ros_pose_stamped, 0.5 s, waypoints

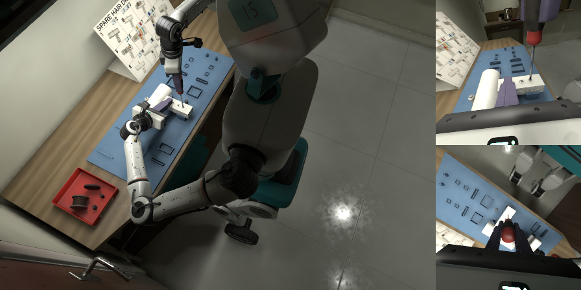R 390 -71 224, 0 1 -100, -36 93 1, 29. L 453 -67 85, -7 -89 -45, -100 8 0, 0. Base. Camera 3 500 1091, 16 -41 -90, -93 -37 0
right_pose: {position: {x: 0.3895, y: -0.0715, z: 0.2236}, orientation: {x: 0.185, y: -0.983, z: -0.004, w: 0.000}}
right_gripper: {position: 0.0288}
left_pose: {position: {x: 0.4527, y: -0.0673, z: 0.0847}, orientation: {x: 0.576, y: -0.628, z: 0.355, w: 0.385}}
left_gripper: {position: 0.0000}
base: {forward: 0.0000, left: 0.0000, turn_left: 0.000}

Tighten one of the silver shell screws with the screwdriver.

right_pose: {position: {x: 0.3906, y: -0.0710, z: 0.2206}, orientation: {x: -0.389, y: -0.921, z: -0.004, w: 0.000}}
right_gripper: {position: 0.0002}
left_pose: {position: {x: 0.4527, y: -0.0671, z: 0.0817}, orientation: {x: 0.578, y: -0.628, z: 0.353, w: 0.384}}
left_gripper: {position: 0.0003}
base: {forward: -0.0001, left: 0.0000, turn_left: 0.000}
